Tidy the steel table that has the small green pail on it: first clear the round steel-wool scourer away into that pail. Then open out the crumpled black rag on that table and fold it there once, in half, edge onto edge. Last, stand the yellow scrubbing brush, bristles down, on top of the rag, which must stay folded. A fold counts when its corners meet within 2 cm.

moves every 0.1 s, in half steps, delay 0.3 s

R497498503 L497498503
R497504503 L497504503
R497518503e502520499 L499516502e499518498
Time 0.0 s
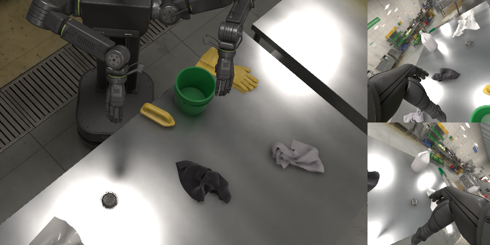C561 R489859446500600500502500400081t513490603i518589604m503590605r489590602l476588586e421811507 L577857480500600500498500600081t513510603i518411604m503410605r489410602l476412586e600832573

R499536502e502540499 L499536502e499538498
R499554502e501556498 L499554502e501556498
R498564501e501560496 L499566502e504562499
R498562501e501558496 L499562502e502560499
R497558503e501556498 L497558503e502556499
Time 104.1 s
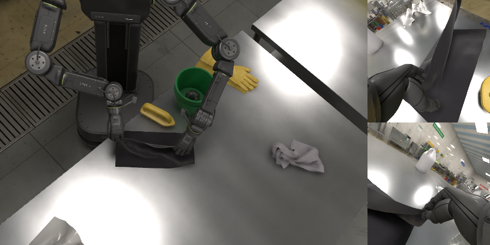C561 R491920444512596476506475403000t513534605i519542605m503538606r489538602l476540592e411873496 L554941453495596528545477586042t512487604i518434605m504433605r489433602l477432592e589869527

L530498502499490496500t500494500i500504500m500503499r500504500l500503500
L526498503499492496500t500503501i500499500m500501500r500498500l500498500
L518496504
hold
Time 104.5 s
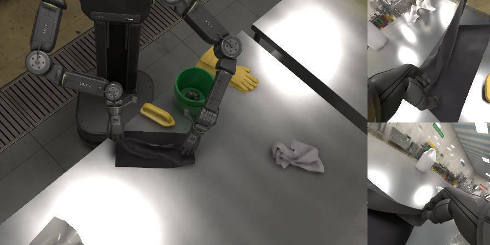C561 R491920444512596476506475403000t513534605i519542605m503538606r489538602l476540592e411873496 L559941453496596526541478588036t513483604i518436605m504434605r489436602l477435592e591867528

Lr500499500
hold
hold
hold
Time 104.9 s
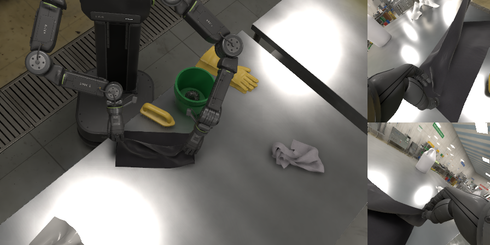C561 R491920444512596476506475403000t513534605i519542605m503538606r489538602l476540592e411873496 L562940453496596526538477590038t513485605i518435605m504435605r489435602l477433592e592866529

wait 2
L498498501500494500500t500504500i500496500m500497500r500496500l500496500
L499496498501486498500t500509500i500491500m500491500r500491500l500493500
L501496498501474498500t500509500m500492500
L501494496503464497500
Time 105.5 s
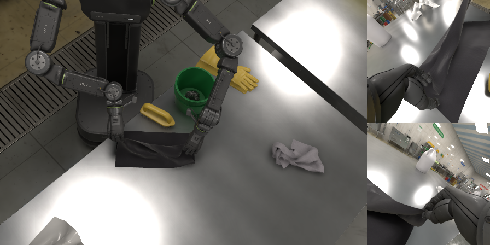C561 R491920444512596476506475403000t513534605i519542605m503538606r489538602l476540592e411873496 L562940453496596526538477590038t513486605i518435605m504435605r489435602l477433592e592866529

L503494495505458496500
L503492495505454496500
L503494495505452496500
L500494494505452496500
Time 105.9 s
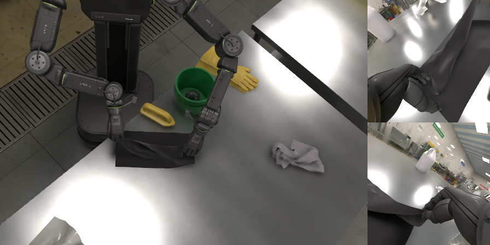C561 R491920444512596476506475403000t513534605i519542605m503538606r489538602l476540592e411873496 L562940452494596526527476593055t513494605i518427605m504427605r489426602l477426592e592866530

L496498493507450496500
L494500491507450496500
L489504491507450496500
L485506490507452496500
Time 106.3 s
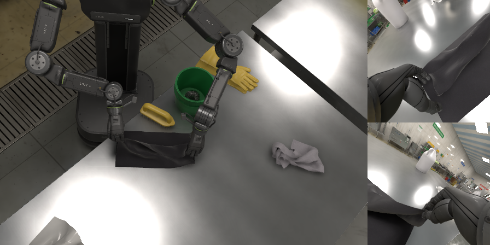C561 R491920444512596476506475403000t513534605i519542605m503538606r489538602l476540592e411873496 L563939451489595527502473596056t513495605i518426605m504427605r489426602l477426592e592866529

L480508489508452498500
L480508489508452498500
L480508489506454498500e473512470
L481508491506458498500e474510472
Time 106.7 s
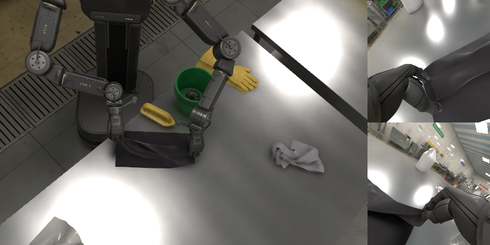C561 R491920444512596476506475403000t513534605i519542605m503538606r489538602l476540592e411873496 L561940449482594528472468590056t513495605i518426605m504427605r489426602l477426592e589868526

L482510495503468497500e479506477
L479510499504478499500t500498500i500504500m500503500r500503500l500503500e481510482
L477510506502488499500t500496500i500506500m500505500r500505500l500505500
L472508512t500496500i500506500m500505500r500505500
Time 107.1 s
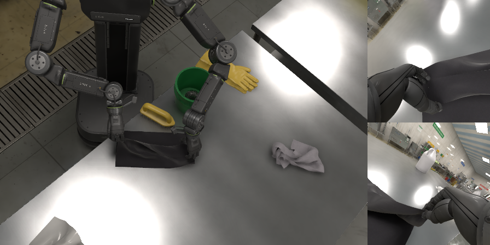C561 R491920444512596476506475403000t513534605i519542605m503538606r489538602l476540592e411873496 L558942447476594526452465580056t513495605i518426605m504427605r489426602l477426592e586870523

L471506514t500496500m500504500r500505500
L471502514t500496500r500503500
L473500514i500502500m500501500r500505500l500503500
L474500511t500489499i500507500m500503500r500506500l500505500
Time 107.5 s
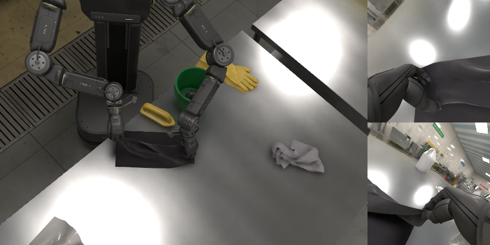C561 R491920444512596476506475403000t513534605i519542605m503538606r489538602l476540592e411873496 L554944448474593525444464575048t513492605i518432605m504431605r489431602l477431592e583871521

L482500509t500498500i500501500m500501500r500501500l500501500
Lt500501500i500499500r500497500l500497500
hold
Li500498500l500498500
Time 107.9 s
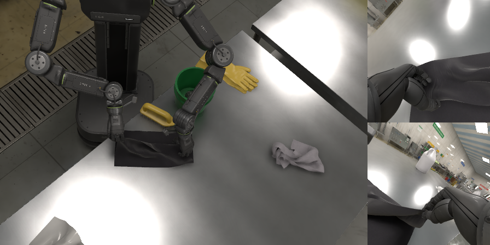C561 R491920444512596476506475403000t513534605i519542605m503538606r489538602l476540592e411873496 L551944449474593525444464575041t513487605i518435605m504433605r489436602l477434592e583872521

hold
hold
L497482503498506501500t500505500i500495500m500495500r500495500l500495500
L495464504494512502500
L488444501491524505500
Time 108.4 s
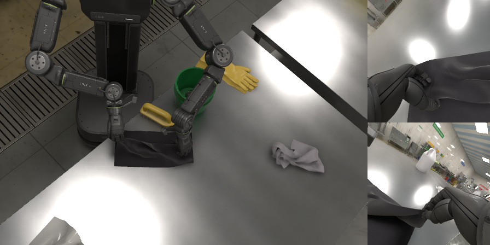C561 R491920444512596476506475403000t513534605i519542605m503538606r489538602l476540592e411873496 L549944450474593525444464575042t513488605i518433605m504434605r489433602l477431592e583872521

L479438499488532509500t500502500m500498500
L468446496489540513500
L461458492490542517500
L455470487493544521500
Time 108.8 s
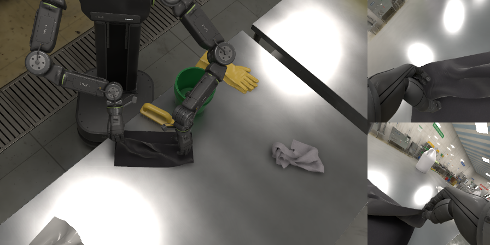C561 R491920444512596476506475403000t513534605i519542605m503538606r489538602l476540592e411873496 L549939450475594524451466580051t513492605i518429605m504429605r489428602l477426592e585871522

R498498501 L453474486494544522500
L451476486492544523500
L453476486491544521500
L453476486491544521500
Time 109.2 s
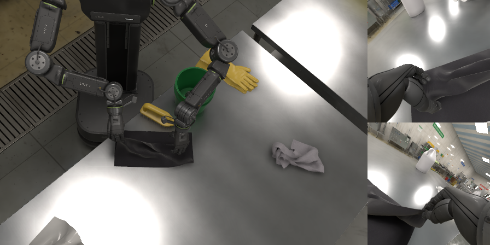C561 R491920444512596476506475403000t513534605i519542605m503538606r489538602l476540592e411873496 L541932448471592526478467592052t513493605i518429605m504428605r489428602l477426592e587868523

L452476484491544521500e481500476
L451478486493544521500
L451478486493544521500
L452482490493542521500
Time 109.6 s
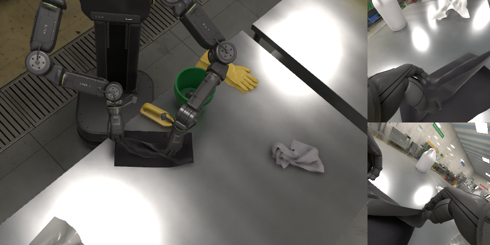C561 R491920444512596476506475403000t513534605i519542605m503538606r489538602l476540592e411873496 L535929446468590530502469595052t513493605i518429605m504428605r489428602l477426592e585869521

L455488494493538519500
L460506505495530514500
L467524517498522507500
L477536529
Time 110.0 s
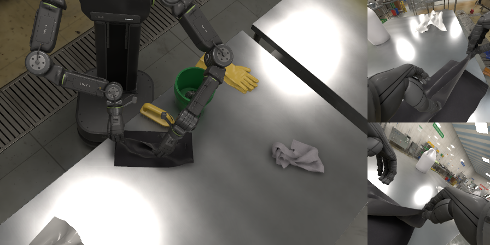C561 R491920444512596476506475403000t513534605i519542605m503538606r489538602l476540592e411873496 L527926444465587535528474592052t513493605i518429605m504428605r489428602l477426592e582869518

L487538537
L494538539
L500536539
L511534534497502497500
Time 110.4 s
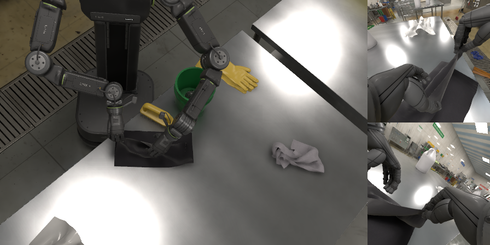C561 R491920444512596476506475403000t513534605i519542605m503538606r489538602l476540592e411873496 L522929446466586538540477589052t513493605i518429605m504428605r489428602l477426592e579872516

L522530527496504493500
L532526520495508489500
L539520514494508487500
L544518509494508487500
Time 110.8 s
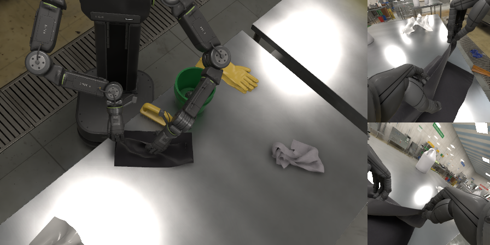C561 R491920444512596476506475403000t513534605i519542605m503538606r489538602l476540592e411873496 L523935452467587537541478589052t513493605i518429605m504428605r489428602l477426592e581875520

L545516506494508485500
L547514506491510484500
L547512504491510482500t500497500i500503500m500503500r500503500l500503500
L547510504491510482500t500495500m500501500r500506500l500507500
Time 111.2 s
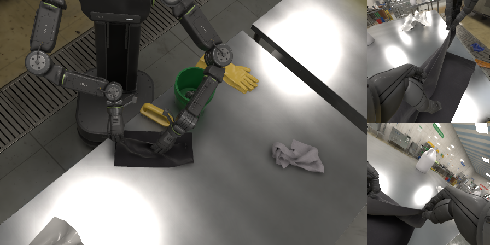C561 R491920444512596476506475403000t513534605i519542605m503538606r489538602l476540592e411873496 L530939454474590536543477587052t513493605i518429605m504428605r489428602l477426592e583874523

L548510501491508482500t501483498i500509499m500504499r500506500
L548506501493506483500t500498500i500501500m500501500r500502500l500502500
L546506500494504485500m500502500r500499500l500498500
L544504501496502486500i500497501e509486502
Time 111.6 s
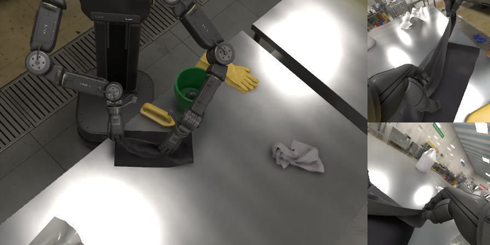C561 R491920444512596476506475403000t513534605i519542605m503538606r489538602l476540592e411873496 L539942454486594532546477586043t513487604i518433605m504430605r489433602l477432592e585873525

L544502501496500486500
L541502499496498486500
L535500499495498489500t500501500
L521500501
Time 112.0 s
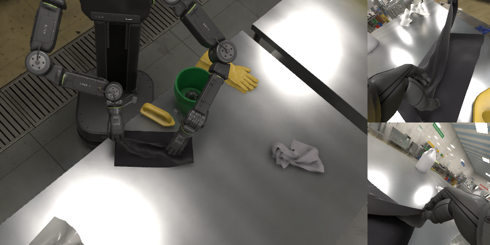C561 R491920444512596476506475403000t513534605i519542605m503538606r489538602l476540592e411873496 L546943454493595530546476586043t513488605i518432605m504432605r489432602l477431592e587872526

hold
L503498503499500498500
hold
L499498502
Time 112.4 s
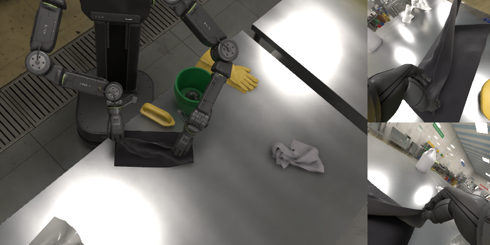C561 R491920444512596476506475403000t513534605i519542605m503538606r489538602l476540592e411873496 L552943453498596528543476587044t513489605i518432606m504432605r489432602l477430592e588870526

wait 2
L486492494503500503500
L474488486506498507500
L457484481509498512500
L447484479512496513500
L438486486512496515500
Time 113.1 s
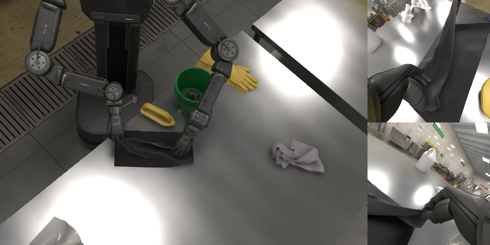C561 R491920444512596476506475403000t513534605i519542605m503538606r489538602l476540592e411873496 L552943453498596528543476587044t513489605i518432606m504432605r489432602l477430592e588870526

L434490495511494516500
L444496513508496512500
L458502528506496509500
L476508540
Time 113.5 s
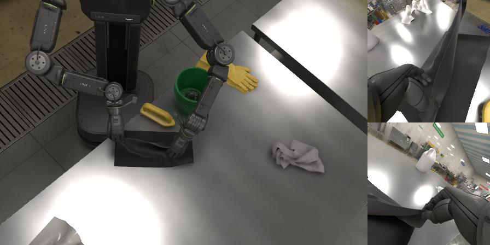C561 R491920444512596476506475403000t513534605i519542605m503538606r489538602l476540592e411873496 L543941450490593535544473586044t513489605i518432606m504432605r489432602l477430592e583872521

L493510543500500500500
L512510536496502495500
L526508528495504489500t500498500i500502500m500502500r500502500l500502500
L536504517494504485500t500495500m500501500r500505500l500505500
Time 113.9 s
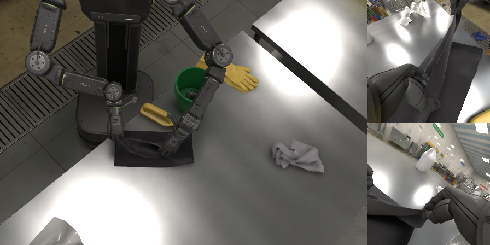C561 R491920444512596476506475403000t513534605i519542605m503538606r489538602l476540592e411873496 L536941453485592537543472586044t513489605i518432606m504432605r489432602l477430592e583873522

L541504512494504485500t500498500m500502500r500501500l500501500
L542502509494502487500t500494499i500504499r500505500l500505500
L542502509495502489500t500501500i500501500r500499500l500498500
L541500507495500491500
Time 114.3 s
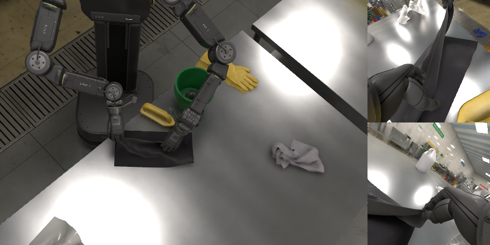C561 R491920444512596476506475403000t513534605i519542605m503538606r489538602l476540592e411873496 L541943458491593535543472586040t513486605i518433606m504433605r489435602l477434592e587872526

L539500506496498493500r500497500l500497500
L535500505496498495500
L530500504496498495500
L522498504
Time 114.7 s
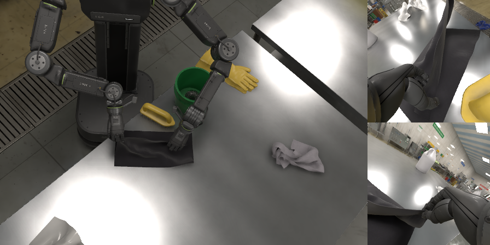C561 R491920444512596476506475403000t513534605i519542605m503538606r489538602l476540592e411873496 L547944459496595532542472586038t513485605i518435605m504435605r489435602l477433592e589871528

hold
hold
hold
hold
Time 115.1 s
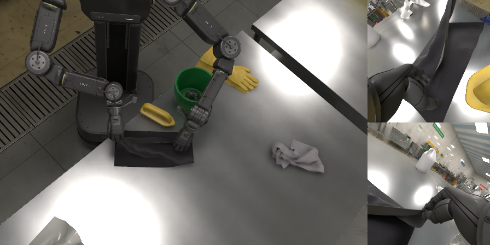C561 R491920444512596476506475403000t513534605i519542605m503538606r489538602l476540592e411873496 L553944459499595531541472587040t513487605i518435606m504435605r489434602l477432592e591870530

L502498506501496498500
L503498512503494497500
L507496517505490495500
L510496520505488495500e509486504
L512496520503488495500e510486508
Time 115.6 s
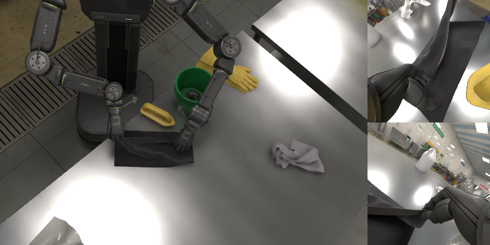C561 R491920444512596476506475403000t513534605i519542605m503538606r489538602l476540592e411873496 L554944459499595531540472587040t513487605i518435606m504435605r489434602l477432592e591870530

L512496520501488496500
L513498519499488498500
L512498520499490498500
hold
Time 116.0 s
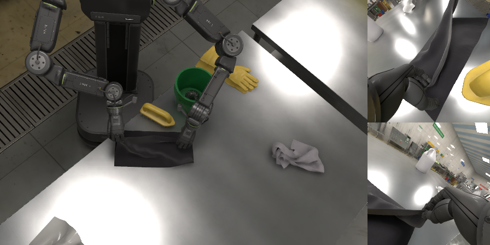C561 R491920444512596476506475403000t513534605i519542605m503538606r489538602l476540592e411873496 L555943462500594533533469589040t513487605i518435606m504435605r489434602l477432592e593868531

L502498508499496498500
hold
L499498502
hold
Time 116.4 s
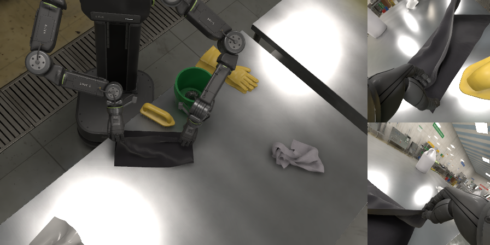C561 R491920444512596476506475403000t513534605i519542605m503538606r489538602l476540592e411873496 L557943465499595533528469591040t513487605i518435606m504435605r489434602l477432592e594866534

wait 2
L493492498496498501500t500501500i500499500m500499500r500499500l500499500
L488486495490496503500
L475484490485490504500
L462488490480488503500t500501500
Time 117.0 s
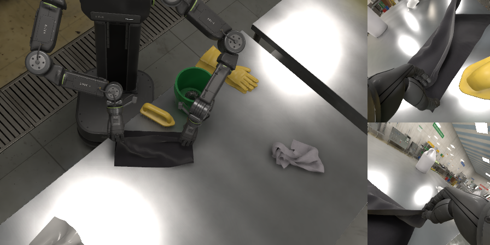C561 R491920444512596476506475403000t513534605i519542605m503538606r489538602l476540592e411873496 L558943465499595532528469591040t513487605i518435606m504435605r489434602l477432592e595866534

L451494488478486504500
L445500488478486502500
L445506490480486501500
L452514492484488502500
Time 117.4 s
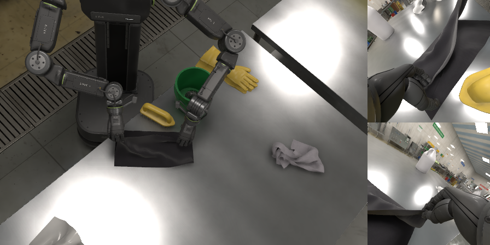C561 R491920444512596476506475403000t513534605i519542605m503538606r489538602l476540592e411873496 L553942462495597523522479595042t512488605i518434606m504434605r489433602l477431592e595867535

L466518497
L479522499494496502500
L490516501
hold
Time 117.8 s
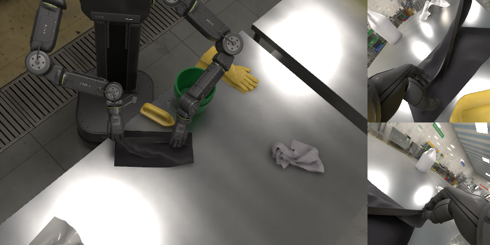C561 R491920444512596476506475403000t513534605i519542605m503538606r489538602l476540592e411873496 L545943460493599514516487598042t512488605i518434606m504434605r489433602l477431592e593870535

L497502503
hold
hold
hold
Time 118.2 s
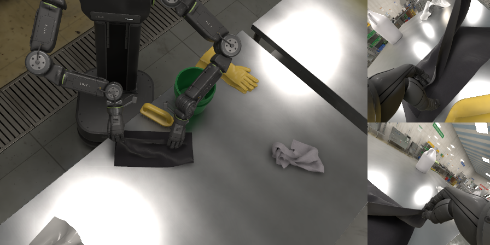C561 R491920444512596476506475403000t513534605i519542605m503538606r489538602l476540592e411873496 L544946460493599512515489598042t512488605i518434606m504434605r489433602l477431592e592872535

L509498502501502498500
L519498501501504498500
L529498500503504497500
L534498501503504497500t500497500i500503500m500503500r500503500l500502500
L535498501505502495500t500495500m500501500r500506500l500506500
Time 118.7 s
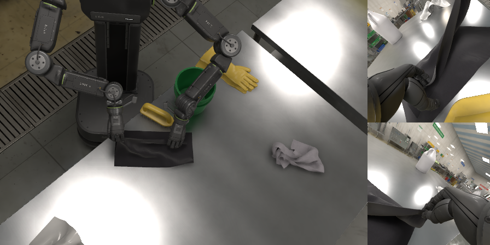C561 R491920444512596476506475403000t513534605i519542605m503538606r489538602l476540592e411873496 L544946460493599512516489598042t512488605i518434606m504434605r489433602l477431592e592872535

L536498503505500495500t501483497i500509499m500504499r500506500l500506500
L534496501505496495500t500498500i500502500m500501500r500502500l500503500
L532496504505494496500m500502500r500499500l500499500
L532496502503492497500
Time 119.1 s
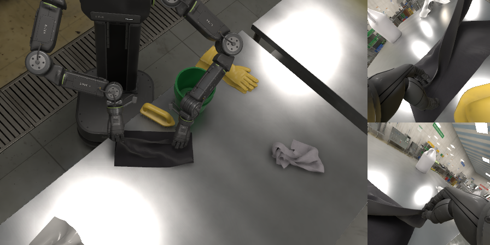C561 R491920444512596476506475403000t513534605i519542605m503538606r489538602l476540592e411873496 L550946460495599515517486598036t513484605i518436606m504435605r489437602l477435592e593871536

L528498503503492497500
L519498503
hold
hold
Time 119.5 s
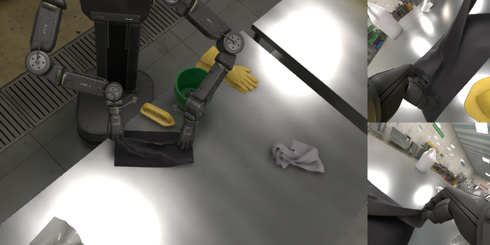C561 R491920444512596476506475403000t513534605i519542605m503538606r489538602l476540592e411873496 L556946460497598517514484598033t512483605i518438606m504437605r489437602l477436592e594869536

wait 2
L498500501t500497500i500503500m500501501r500502500l500502500
Lt500494500i500506500m500504501r500505500l500505500
L496500499m500505500r500505500
L496500499t500495500i500506500m500506500r500505500l500505500
L496500499t500495500i500506500m500506500r500505500l500505500
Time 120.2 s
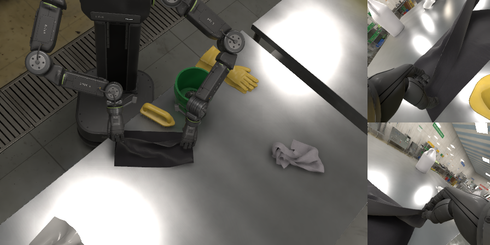C561 R491920444512596476506475403000t513534605i519542605m503538606r489538602l476540592e411873496 L558946460497598518512483598033t512483605i518438606m504438605r489437602l477436592e595869537

Lt500496500i500506500m500505500r500505500l500505500
L496500501t500495500i500506500m500506500r500505500l500506500
L498500499t500495500i500506500m500506500r500505500l500506500
L498502499t500495500i500507500m500506500r500505500l500506500
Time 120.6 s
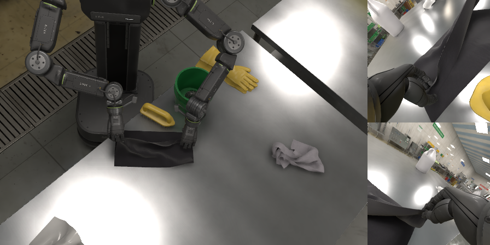C561 R491920444512596476506475403000t513534605i519542605m503538606r489538602l476540592e411873496 L557946460497598518512483598019t513476605i518446606m504444606r489444602l476442592e594869536

Lt500495500i500507500m500506500r500505500l501506500
L496502501t500495500i500507499m500506500r500506500l501506500
L496500501t500494500i500507498m500506500r500506500l500506500
L496500501t500494499m500506499r500506500l500506500
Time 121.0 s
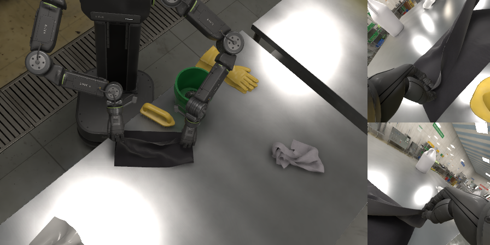C561 R491920444512596476506475403000t513534605i519542605m503538606r489538602l476540592e411873496 L557946460497598518512483598006t513471605i518453606m504451606r489450602l476449592e594869536

Lt500493499i500504499r500506500l500505500
Lt502480492i498512495m500506496r500505500
Lt504466483i497519491m501510494
Lt506457472i496525486m501513492
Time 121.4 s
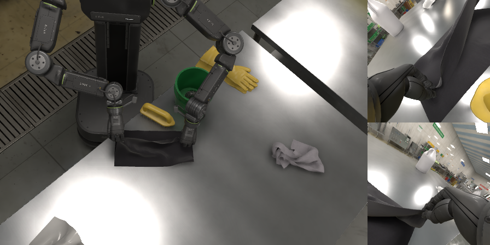C561 R491920444512596476506475403000t513534605i519542605m503538606r489538602l476540592e411873496 L557947459497598518512483598000t513469606i518457606m504457607r489457603l476457592e594870536

hold
Lt506459473
hold
hold
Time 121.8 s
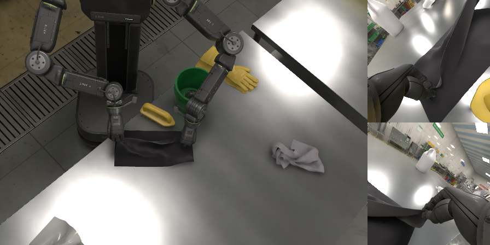C561 R491920444512596476506475403000t513534605i519542605m503538606r489538602l476540592e411873496 L557947459497598518512483598000t513467605i518458606m506458606r489462603l477460592e594870536

hold
Lt508462475
hold
hold
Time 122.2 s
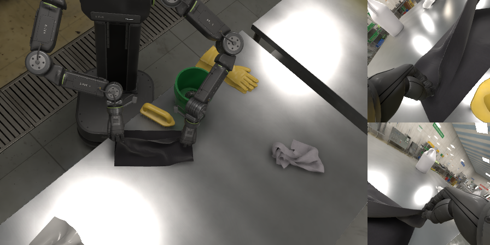C561 R491920444512596476506475403000t513534605i519542605m503538606r489538602l476540592e411873496 L557947459497598518512483598000t511464604i518459605m504457606r489462603l477460592e594870536

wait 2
L501484496496500499500
L503468489492500500500
L505452482487500499500
L509444479484500500500
L510436475479498499500
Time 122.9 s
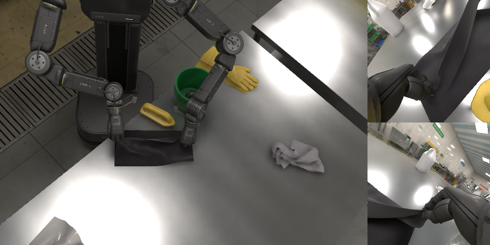C561 R491920444512596476506475403000t513534605i519542605m503538606r489538602l476540592e411873496 L557946459497599517512484598000t511464604i518459605m504457606r489462603l477460592e594870536

L513432472477496500500
L516430467475494501500e515472508
L518430466476494502500e512474507
L516434469478494502500
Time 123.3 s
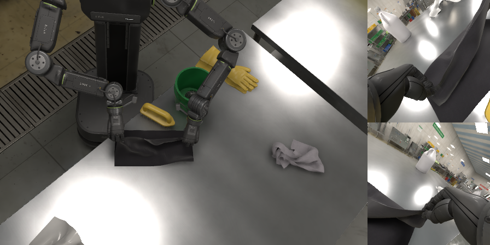C561 R491920444512596476506475403000t513534605i519542605m503538606r489538602l476540592e411873496 L559937455497600508511493599000t511464604i518460605m504457606r489462603l477460592e596867537

L514442474480494501500
L510460483
hold
hold
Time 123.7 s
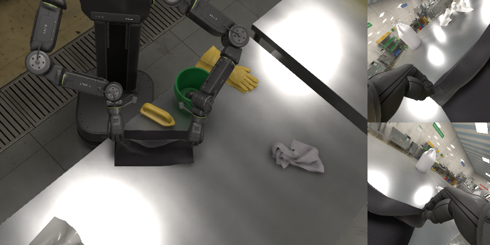C561 R491920444512596476506475403000t513534605i519542605m503538606r489538602l476540592e411873496 L562926449496600495508506600000t511465604i518460605m504458606r489462603l477460592e598863539

L498498501498500501500
hold
hold
hold
